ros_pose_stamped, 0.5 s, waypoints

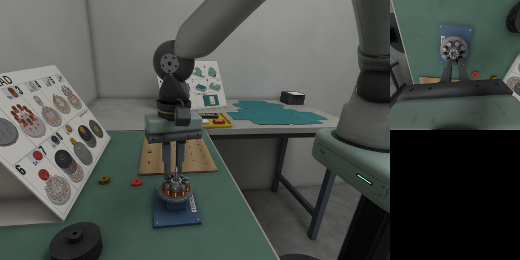R 569 55 884, 0 0 -100, 98 21 0, 15. Base. Camera 588 476 1133, -14 -93 -35, -99 14 4
pose: {position: {x: 0.5686, y: 0.0549, z: 0.8845}, orientation: {x: -0.628, y: -0.778, z: -0.001, w: 0.001}}
gripper: {position: 0.0152}
base: {forward: 0.0000, left: 0.0000, turn_left: 0.000}

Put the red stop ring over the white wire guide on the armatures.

pose: {position: {x: 0.5811, y: 0.0616, z: 0.9231}, orientation: {x: -0.374, y: -0.927, z: -0.002, w: 0.000}}
gripper: {position: 0.0502}
